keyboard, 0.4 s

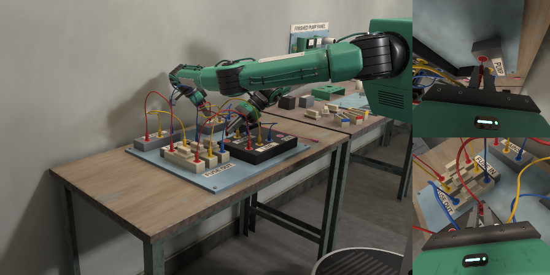R 94 473 1380, -71 67 -22, -29 1 96, 11. L 15 478 1579, 54 82 15, -27 0 96, 11. Base. Camera 558, 1 34 94, 100 -2 0

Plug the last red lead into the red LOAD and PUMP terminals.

R> f11 x11 L> f11 w1 x11
